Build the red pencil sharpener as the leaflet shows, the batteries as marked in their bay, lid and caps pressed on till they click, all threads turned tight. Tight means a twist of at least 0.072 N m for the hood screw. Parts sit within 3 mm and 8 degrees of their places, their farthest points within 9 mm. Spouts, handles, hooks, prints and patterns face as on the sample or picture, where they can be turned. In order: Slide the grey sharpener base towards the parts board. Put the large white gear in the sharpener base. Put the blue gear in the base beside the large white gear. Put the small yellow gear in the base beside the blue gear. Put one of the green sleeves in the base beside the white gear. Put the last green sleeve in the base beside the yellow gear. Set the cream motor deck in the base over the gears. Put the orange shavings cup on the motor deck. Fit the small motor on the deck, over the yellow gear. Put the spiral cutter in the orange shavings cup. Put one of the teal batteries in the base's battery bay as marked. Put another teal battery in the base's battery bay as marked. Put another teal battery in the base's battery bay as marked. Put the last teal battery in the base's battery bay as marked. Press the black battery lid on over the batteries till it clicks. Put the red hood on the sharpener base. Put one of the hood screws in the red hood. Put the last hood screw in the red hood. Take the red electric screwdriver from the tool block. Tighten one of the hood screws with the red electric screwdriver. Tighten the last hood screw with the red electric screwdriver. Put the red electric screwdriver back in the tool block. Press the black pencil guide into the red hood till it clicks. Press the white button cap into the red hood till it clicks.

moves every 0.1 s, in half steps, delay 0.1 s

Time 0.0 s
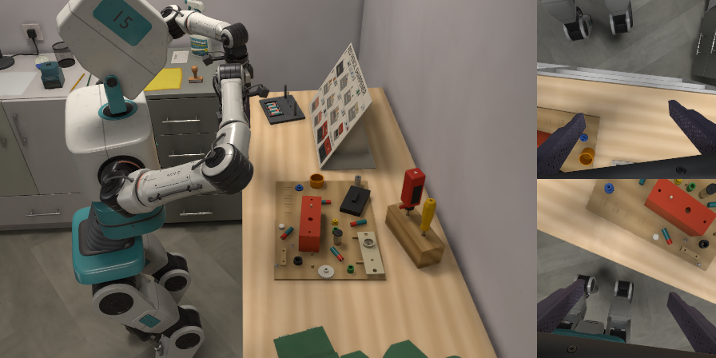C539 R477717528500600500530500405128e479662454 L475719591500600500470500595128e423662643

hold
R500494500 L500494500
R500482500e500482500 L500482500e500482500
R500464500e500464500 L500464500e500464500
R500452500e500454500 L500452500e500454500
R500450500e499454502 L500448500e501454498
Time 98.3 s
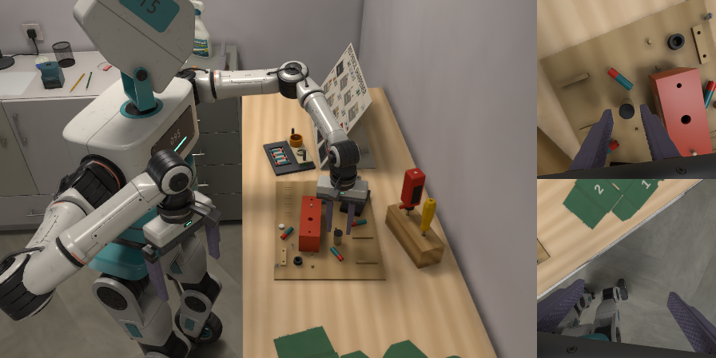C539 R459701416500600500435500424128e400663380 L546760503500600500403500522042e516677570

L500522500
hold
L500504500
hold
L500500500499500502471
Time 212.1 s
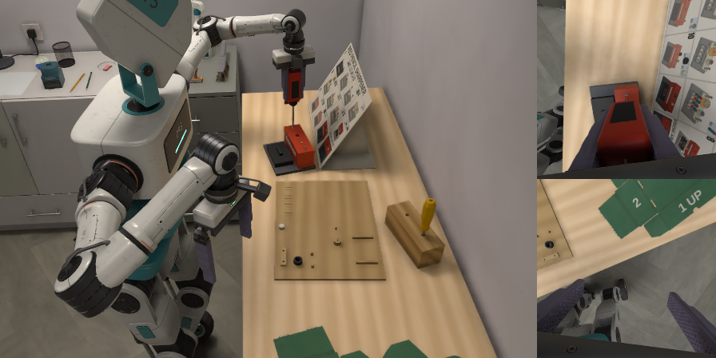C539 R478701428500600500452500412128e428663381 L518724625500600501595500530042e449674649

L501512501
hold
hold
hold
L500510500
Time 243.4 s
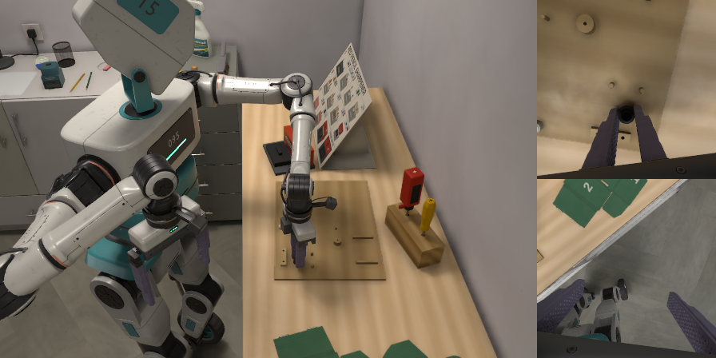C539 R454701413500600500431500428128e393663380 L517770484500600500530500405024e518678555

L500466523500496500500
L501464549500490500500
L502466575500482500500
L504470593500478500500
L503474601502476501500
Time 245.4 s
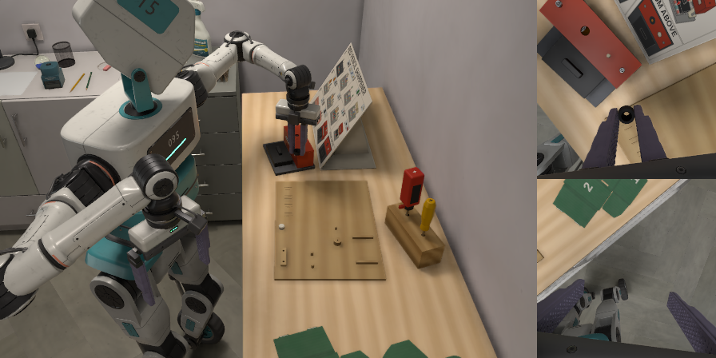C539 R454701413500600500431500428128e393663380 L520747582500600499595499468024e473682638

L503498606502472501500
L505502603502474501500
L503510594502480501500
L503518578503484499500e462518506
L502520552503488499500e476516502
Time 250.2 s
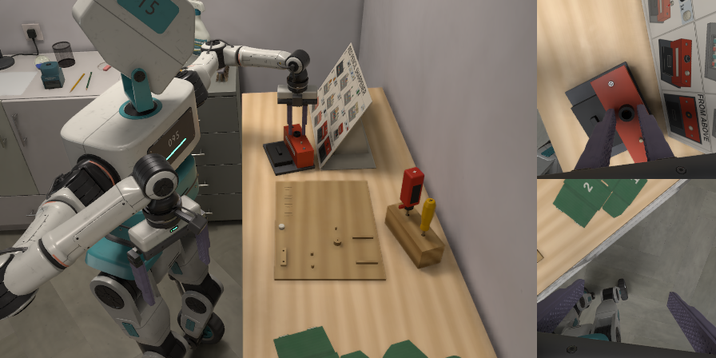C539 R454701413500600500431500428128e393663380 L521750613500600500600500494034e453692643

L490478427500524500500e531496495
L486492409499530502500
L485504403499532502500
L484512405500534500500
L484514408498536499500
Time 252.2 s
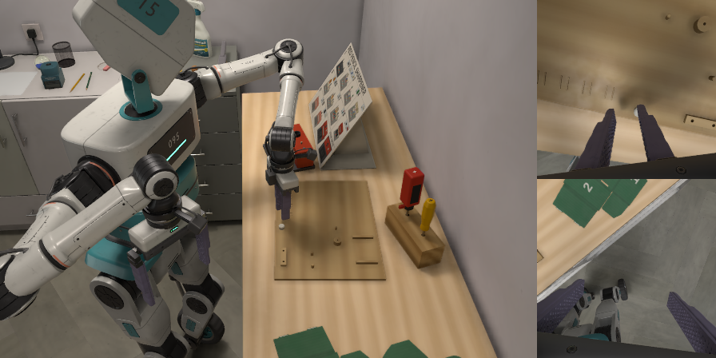C539 R454701413500600500431500428128e393663380 L507763521500600500532500405034e515671591

L497504485
hold
hold
hold
hold
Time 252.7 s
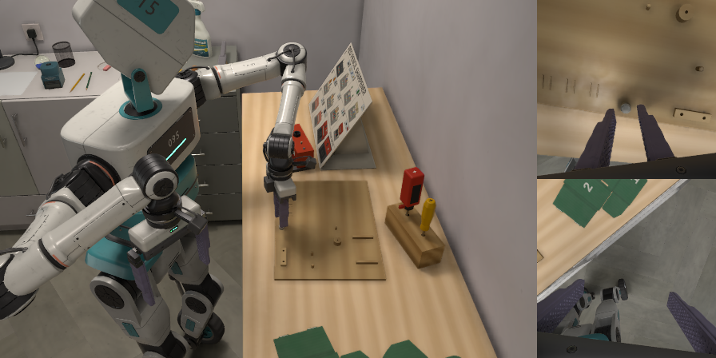C539 R454701413500600500431500428128e393663380 L506763518500600500530500405034e516671589

hold
L501500503
hold
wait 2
L500508500
L500516500
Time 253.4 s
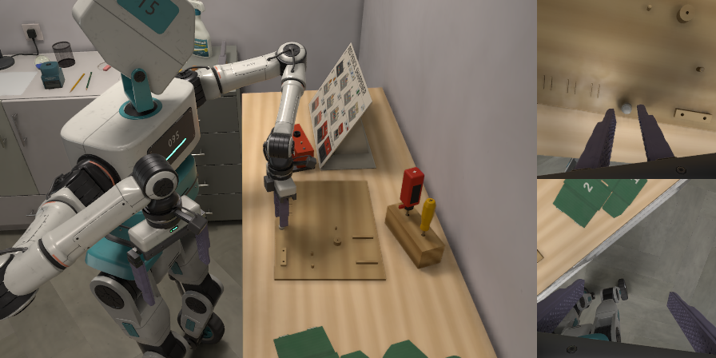C539 R454701413500600500431500428128e393663380 L506764519500600500530499404034e516671589

L500524500502502501500
L500530500
L501526498500500500500
L500518500
L500510500
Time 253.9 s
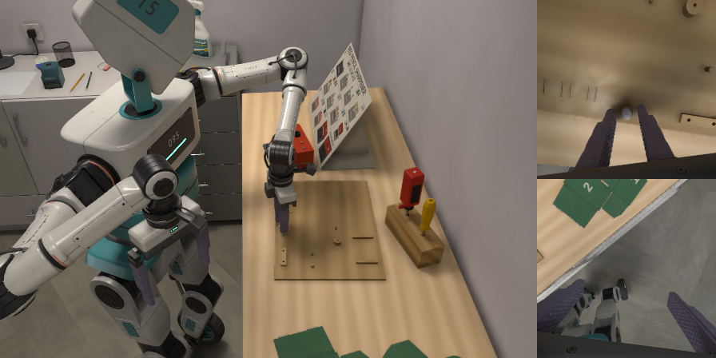C539 R454701413500600500431500428128e393663380 L506770518500600500529500404034e516675587

hold
hold
L500500500500500500475
hold
hold
hold
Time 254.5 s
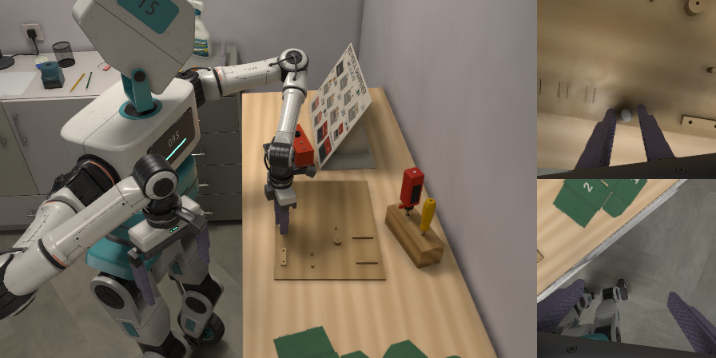C539 R454701413500600500431500428128e393663380 L506771518500600500529500404019e516675587

hold
hold
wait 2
L500486500
L501472505500498500500
L505464526500490500500
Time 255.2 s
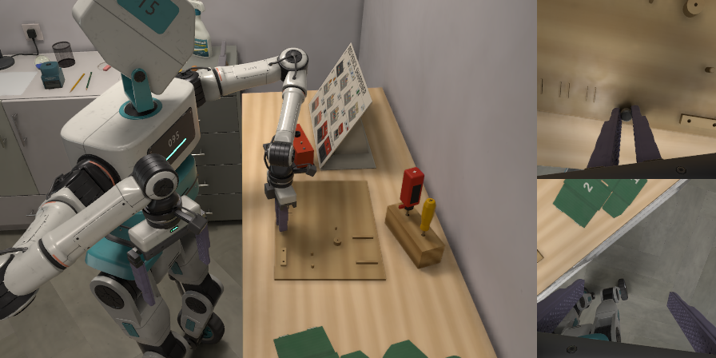C539 R454701413500600500431500428128e393663380 L507768519500600500530500405017e516674588

L510460550500482500500
L517462575500472500500
L519468587500466500500e452490595
L519474590502462501500e446496593
L520476586502462501500e444504581
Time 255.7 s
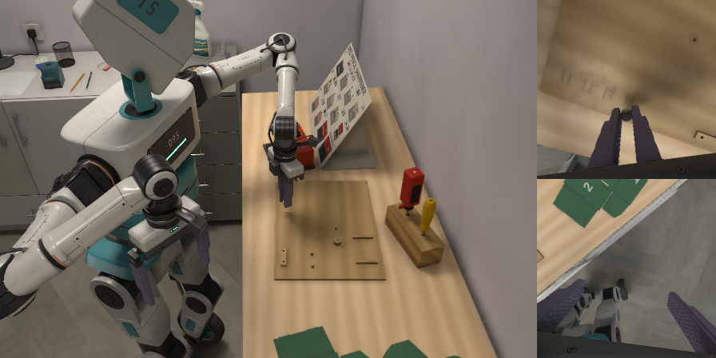C539 R454701413500600500431500428128e393663380 L511759538500600499554499416017e505671611

L517480582502462501500
L518482580502462501500
L518484580502462501500
L517484577503462499500
L517484577503464499500
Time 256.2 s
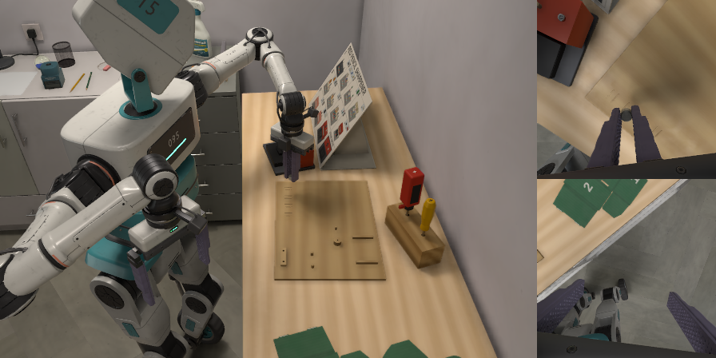C539 R454701413500600500431500428128e393663380 L515754560500600499580500440017e488676630

L518484580501464498500
L517486582500462500500
L519486583502462501500
L521488587502462501500
L520488588503464499500
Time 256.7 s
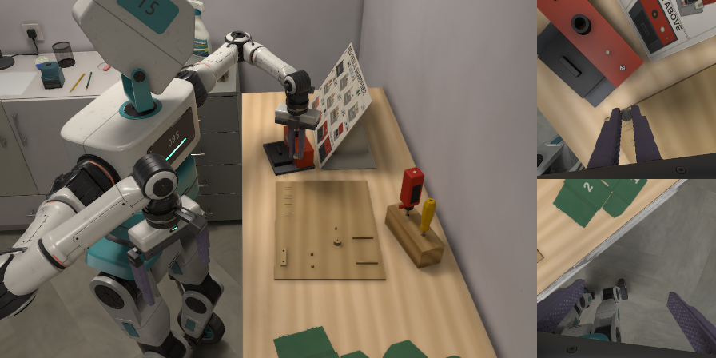C539 R454701413500600500431500428128e393663380 L521750583499600499596500472017e471684639

L519492587503466499500e455530513
L517498582502472501500e463524511
L514504559500480500500e473514507
L507508536503488499500e484506504
L503506515
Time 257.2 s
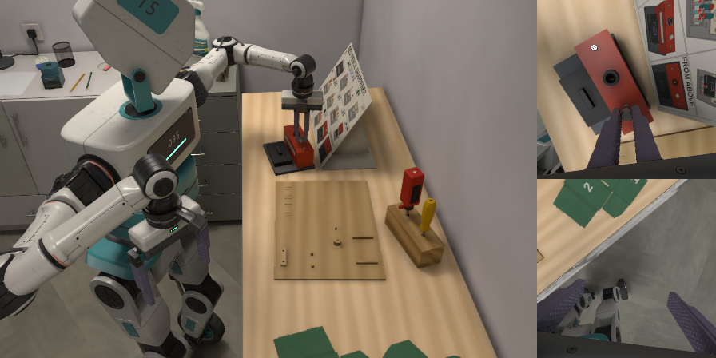C539 R454701413500600500431500428128e393663380 L524749600500600499600500494017e462688642

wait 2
L501500498
hold
L501500498
L501500498
hold
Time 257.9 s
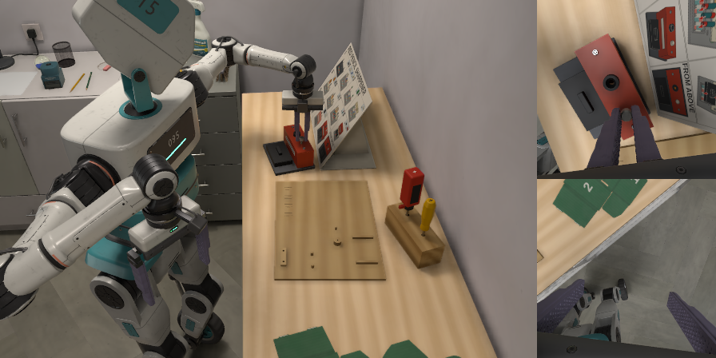C539 R454701413500600500431500428128e393663380 L525750601500600500600500495017e462688642

hold
L500506500
L498510499
L500510500
L500510500
L500510500
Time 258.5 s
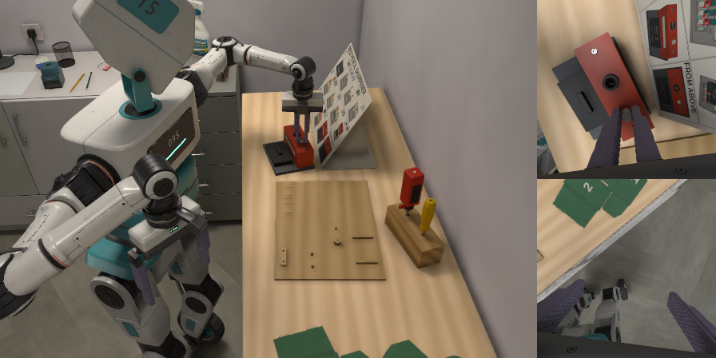C539 R454701413500600500431500428128e393663380 L524751601500600500600500495017e462688642

L500510500
L500510500498500499500
L500510500
L500514500
L500518500
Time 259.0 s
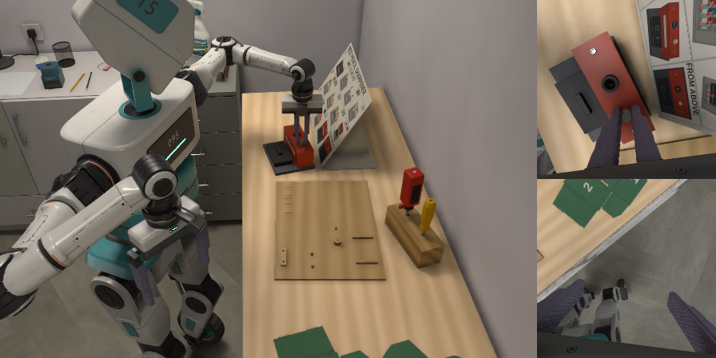C539 R454701413500600500431500428128e393663380 L524753601501600500600499495017e461688642

hold
hold
L500522500
L500526500
hold
L500526500
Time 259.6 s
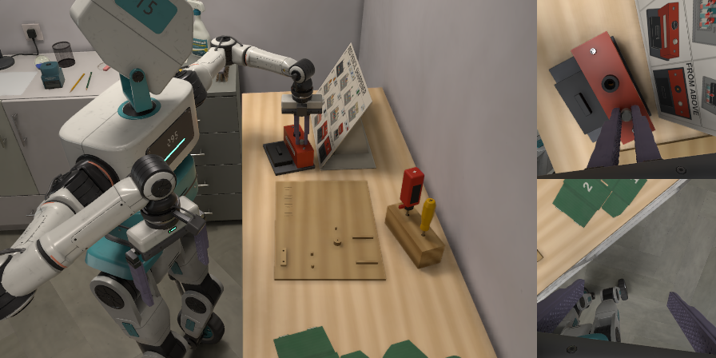C539 R453701413500600500431500428128e393663380 L524753601501600500600499495017e461688642

hold
hold
L500512500
L500500500
L501498498
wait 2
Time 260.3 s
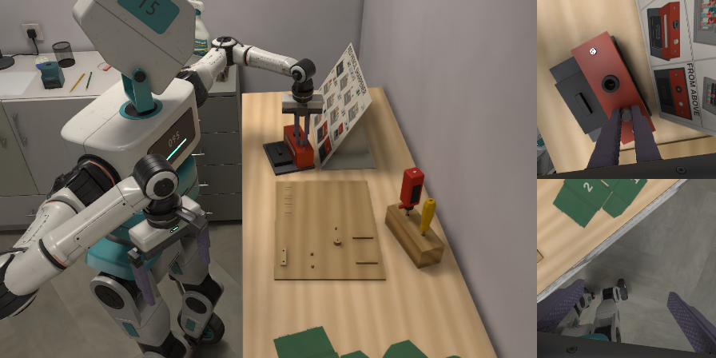C539 R454701413500600500431500428128e393663380 L524753601500600500600500495017e461688642

hold
L501498498500500500510
L500498500500500500508
hold
hold
hold
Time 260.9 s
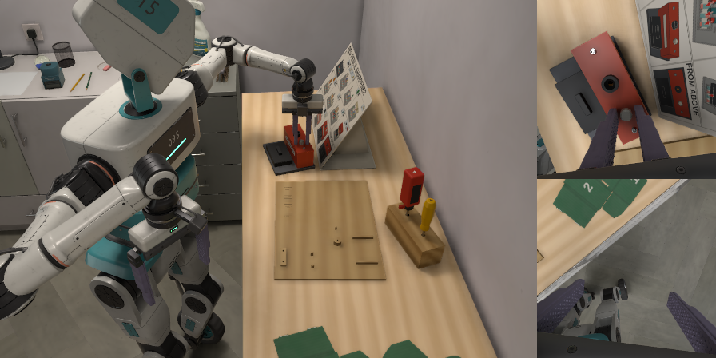C539 R454701413500600500431500428128e393663380 L524753601500600500600500495027e461688642

L500500500
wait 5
L499502502
hold
hold
hold
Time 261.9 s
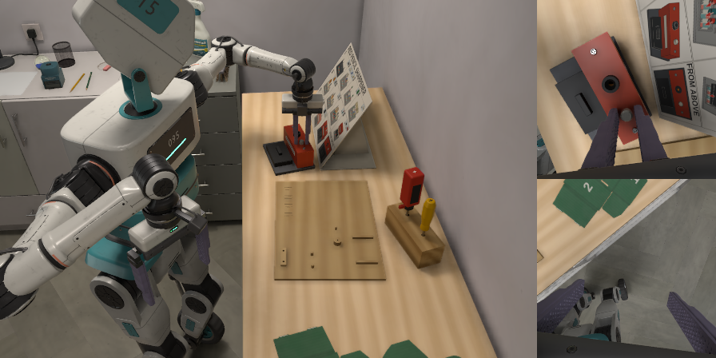C539 R454701413500600500431500428128e393663380 L524753601500600500600500495025e461688642

L500490500
L498480499
L499462497
L496446495500500500540
L489430487500500500540e508502498
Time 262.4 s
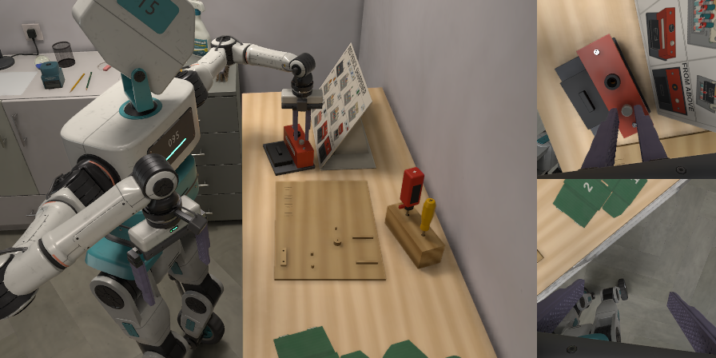C539 R454701413500600500431500428128e393663380 L524747601500600500600500495025e461688642

L480422479500500500540e514498496
L476432474500500500540e517494494
L474450473501500503540e516494496
L479466476501500503540
L486482485499500502540
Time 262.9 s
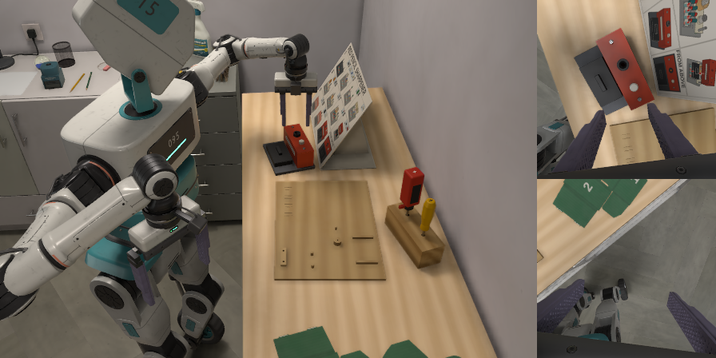C539 R454701413500600500431500428128e393663380 L518729594500600500600500495065e465687641

L492492493500500500540
L498498499500500500540
L500500500500500500523
hold
hold
hold
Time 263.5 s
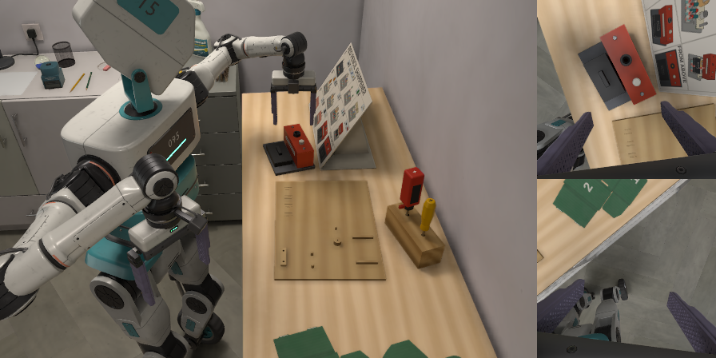C539 R454701413500600500431500428128e393663380 L517728594500600500600500495111e465687641

hold
hold
hold
hold
hold
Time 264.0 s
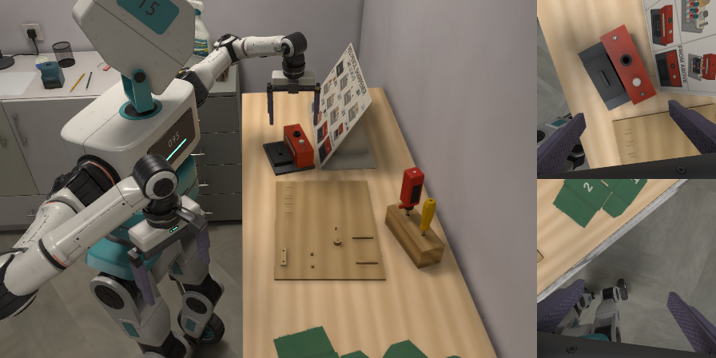C539 R454701413500600500431500428128e393663380 L517728594500600500600500495128e465687641

hold
hold
hold
hold
hold
